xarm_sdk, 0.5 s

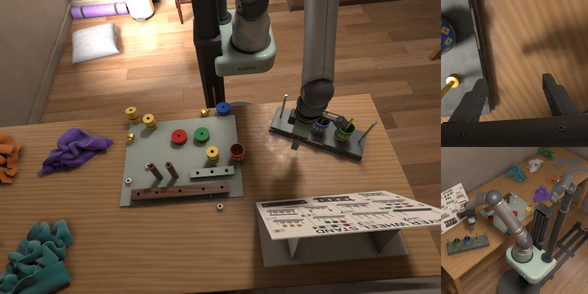R 143 -460 112, 0 0 -100, -46 -89 0, 66. Base. Camera -83 -857 833, -3 47 -88, 100 -6 -6
arm.set_servo_cartesian([143.3, -459.9, 111.5, -179.8, -0.1, -27.2])
arm.set_gripper_position(508)
base.move(0.0, 0.0, 0.0)

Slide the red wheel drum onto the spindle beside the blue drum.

arm.set_servo_cartesian([143.4, -459.8, 111.8, -179.8, -0.1, -27.2])
base.move(-61.7, 0.2, 0.0)
